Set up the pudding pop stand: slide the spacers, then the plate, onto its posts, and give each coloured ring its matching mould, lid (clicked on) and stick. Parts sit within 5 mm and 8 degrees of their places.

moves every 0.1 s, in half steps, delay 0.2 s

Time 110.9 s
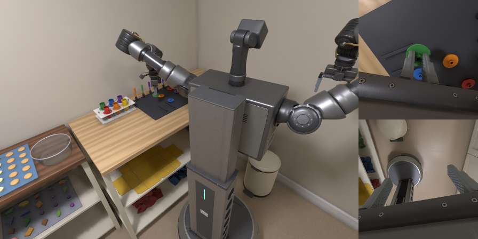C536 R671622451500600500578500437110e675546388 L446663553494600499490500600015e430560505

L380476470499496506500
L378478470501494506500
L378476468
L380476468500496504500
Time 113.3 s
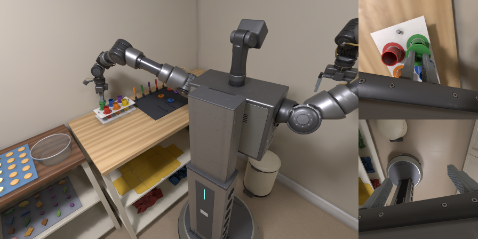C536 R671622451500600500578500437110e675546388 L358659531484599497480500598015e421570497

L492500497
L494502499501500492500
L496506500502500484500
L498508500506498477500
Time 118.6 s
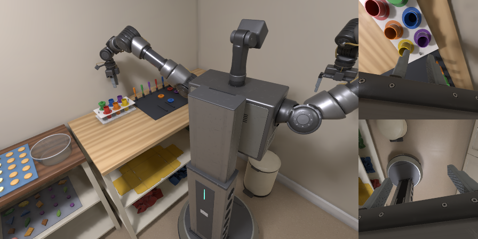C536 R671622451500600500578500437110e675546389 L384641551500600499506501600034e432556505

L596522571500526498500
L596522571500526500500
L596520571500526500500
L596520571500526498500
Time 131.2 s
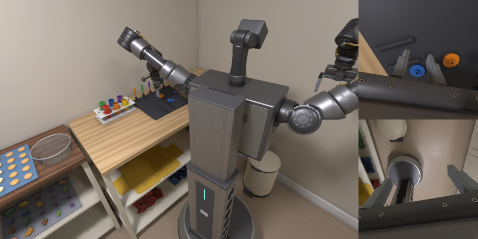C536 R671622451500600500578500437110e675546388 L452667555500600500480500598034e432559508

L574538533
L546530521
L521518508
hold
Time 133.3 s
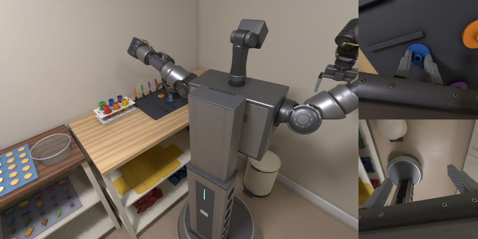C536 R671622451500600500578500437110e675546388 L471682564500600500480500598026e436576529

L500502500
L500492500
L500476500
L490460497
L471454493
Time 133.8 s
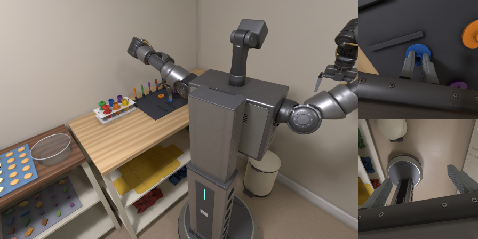C536 R671622451500600500578500437110e675546389 L471681564500600500480500598015e436575529

L444454486
L414458481498500504500
L393460477499500506500
L387464473499500508500
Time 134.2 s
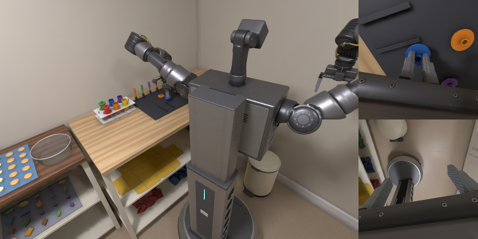C536 R671622451500600500578500437110e675546389 L464673562500600500480500598015e435568522

L387466473499500508500
L385466473497500508500
L385466473
L387468473499500506500
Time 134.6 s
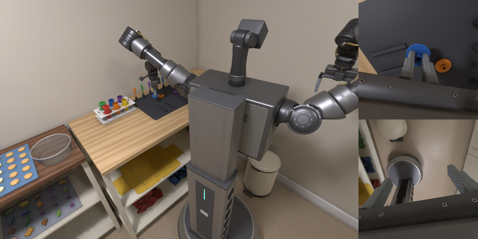C536 R671622451500600500578500437110e675546388 L441666557495600499480500598015e433559510

L385468473499500506500
L385468473499500508500
L387468473499500508500
L387468473499500508500
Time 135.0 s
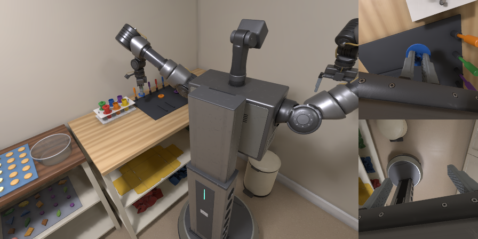C536 R671622451500600500578500437110e675546388 L421660553492600498480500598015e433554502

L385470473499500506500
L385472473499500508500
L385480473499500508500
L387486473499500508500
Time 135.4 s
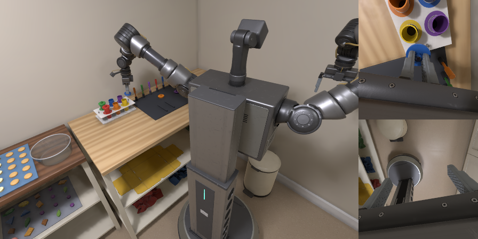C536 R671622451500600500578500437110e675546388 L396653547487599497480500598015e432553499

L405500479
L436516486
L469520493
L490512497
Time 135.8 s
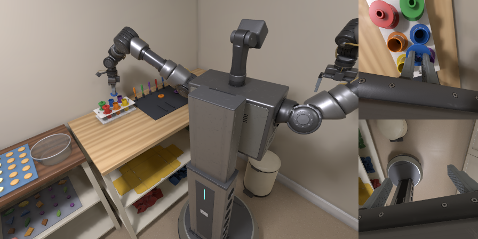C536 R671622451500600500578500437110e675546388 L377651543484599497480500598015e430557501

hold
L502500500
hold
hold
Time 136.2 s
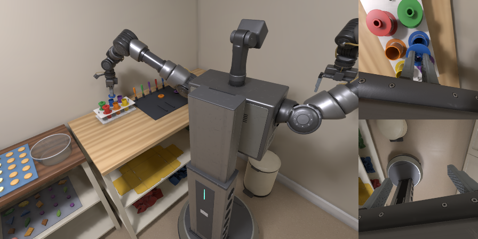C536 R671622451500600500578500437110e675546388 L373654542483599497480500598015e428560502

hold
L494510501
L488520499
L486526497
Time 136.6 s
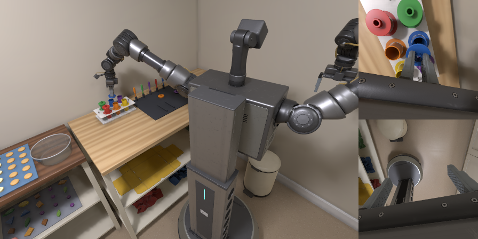C536 R671622451500600500578500437110e675546388 L373654542483599497480500598015e428560502

L490524497
L494514499500500502500
L496506498
L494502497
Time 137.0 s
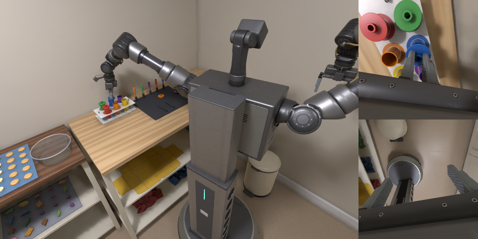C536 R671622451500600500578500437110e675546388 L370659542483599497480500598015e427564503

L492500497500500498500
L494502499501500492500
L496504500502500484500
L498506500506500477500
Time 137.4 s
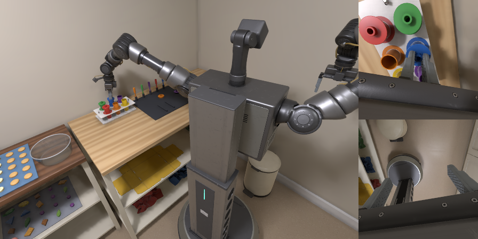C536 R671622451500600500578500437110e675546388 L369659541484599497480500598015e426565503

L500506500506500475500
L502504500504500483500
L500500500
hold
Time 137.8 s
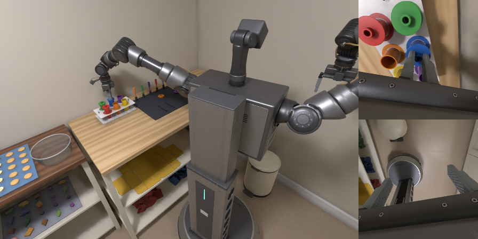C536 R671622451500600500578500437110e675546388 L369660541498600500480500598015e424569504

hold
hold
L500508500
L498516500
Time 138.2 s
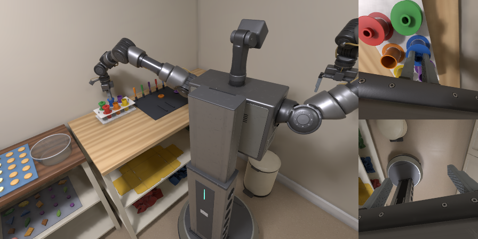C536 R671622451500600500578500437110e675546388 L369660541499600500480500598015e423570504

L498522500
L498528502
L498532502498500498500
L496536502
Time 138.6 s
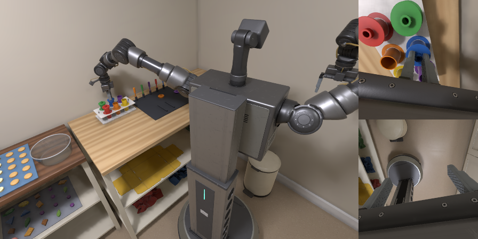C536 R671622451500600500578500437110e675546389 L369661541499600501480499598015e423571504

L496536502
hold
L498536504
hold
hold
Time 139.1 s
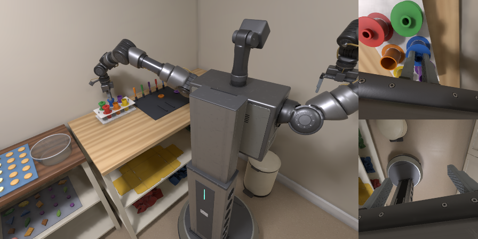C536 R672623450500600500578500437110e676546388 L369661541499600501480499598015e423572504

L498524504
L500514502
L500508502
L502502500500500498519
L502502500
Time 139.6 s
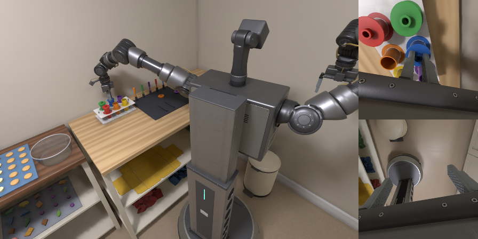C536 R671622451500600500578500437110e676546388 L369661541499600500480500598015e423572504

L502502500500500500500
hold
L500498500
L500484500
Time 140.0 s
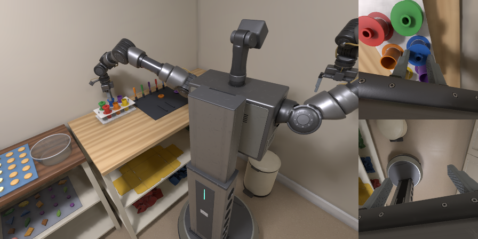C536 R671622451500600500578500437110e675546389 L369661541500600500480500598034e423571504

L504466504
L523442512
L549430523
L574442537
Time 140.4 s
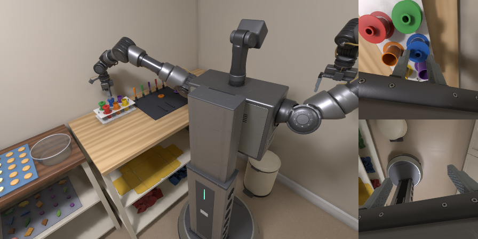C536 R670622451500600500578500437110e675546388 L370657542500600500480500598034e424569504

L593468547
L600494552
L600508552
L600516554
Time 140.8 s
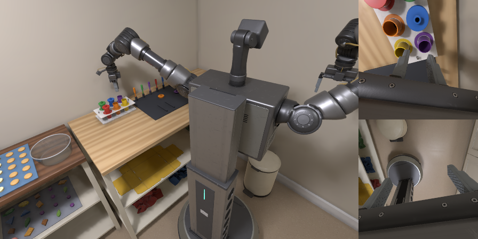C536 R671622451500600500578500437110e675546389 L382647548499600500480500598034e430559503

L602522552e514492519
L602524552
L602526550
L600526552
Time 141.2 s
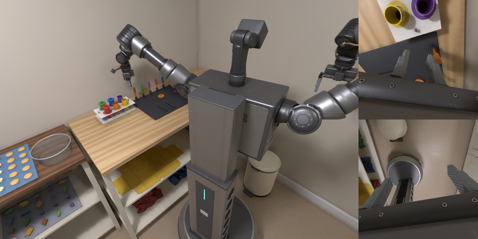C536 R671622451500600500578500437110e675546389 L405651559499600500480500598034e433556505

L600526550
L600530552
L600532550
L596540551
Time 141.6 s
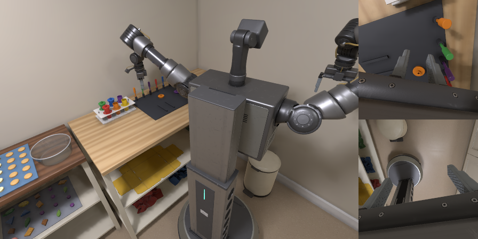C536 R671622451500600500578500437110e675546389 L425656569499600500480500598034e435557511

L591548547
L581562542
L568572535
L542566522
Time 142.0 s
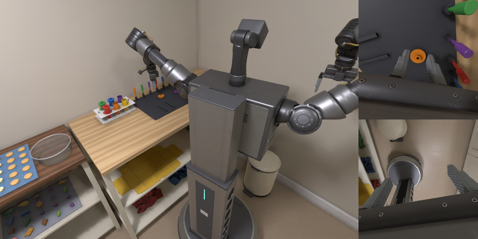C536 R671622451500600500578500437110e675546389 L443664579499600500480500598034e438563522

L521550510
L506526503
hold
hold
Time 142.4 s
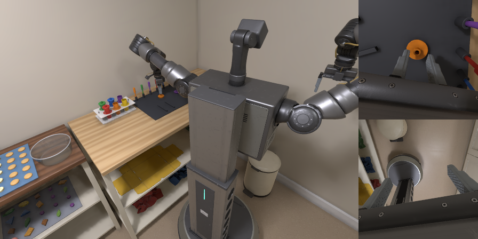C536 R671622451500600500578500437110e675546388 L451676583500600500480500598034e439572531

hold
hold
L500508498
L502518496
L502526496
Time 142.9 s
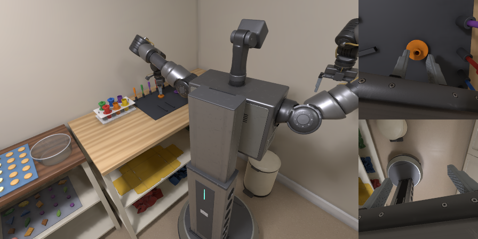C536 R671622451500600500578500437110e675546388 L451676583500600500480500598034e439573531

L500526498
L500520500
L500514500
L500506500
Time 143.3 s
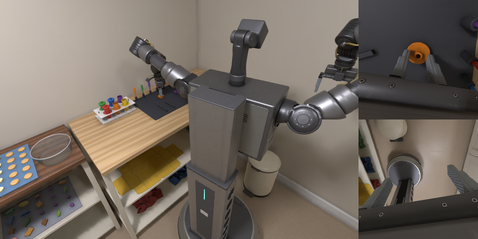C536 R671622451500600500578500437110e675546388 L451681582500600500480500598034e438576532

hold
L500502500500500500475
hold
L500502500
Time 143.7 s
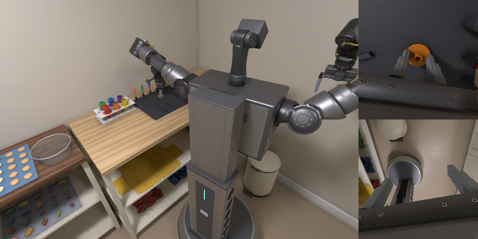C536 R671622451500600500578500437110e675546388 L451682582500600500480500598034e438577532

hold
hold
hold
L500492500e506488499
L500476500
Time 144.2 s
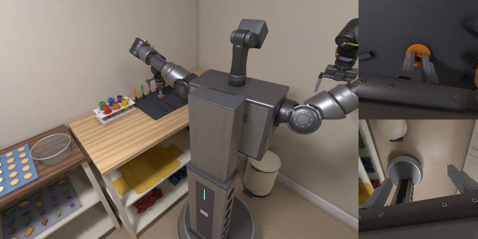C536 R671622451500600500578500437110e675546388 L451682582500600500480500598015e438577532

L491460493
L478450480
L456446464
L434448446498500502500
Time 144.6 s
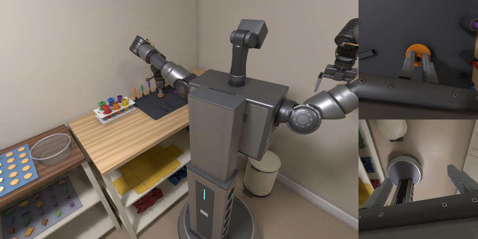C536 R671622451500600500578500437110e675546388 L451679582500600500480500598015e439574531

L419454436499500506500
L413458430497500508500
L413462430497500508500
L412464428497500508500
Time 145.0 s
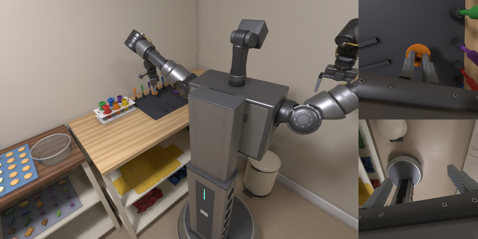C536 R671622451500600500578500437110e675546389 L441670575499600500480500598015e436564520

L412464428499500508500
L410464429499500508500
L412464428499500506500
L410466429497500506500
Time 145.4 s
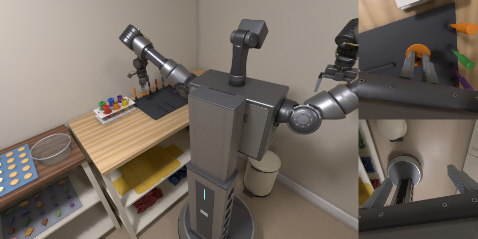C536 R671622451500600500578500437110e675546389 L424662561493600498480500598015e434556508

L410466429497500508500
L413470430497500508500
L410476429499500508500
L413484430499500508500
